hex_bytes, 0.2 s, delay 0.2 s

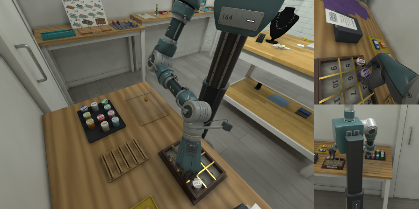R 132 526 214, 1 100 1, -18 1 -98, 16, tips 15 25 124, 15 67 125, 7 45 62, -10 42 56, -22 42 51. Base. Camera 586, 2 69 72, 100 -4 0

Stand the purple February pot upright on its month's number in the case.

8027FF807800800800FDA800800800800800800800800800800800800800800800800800800
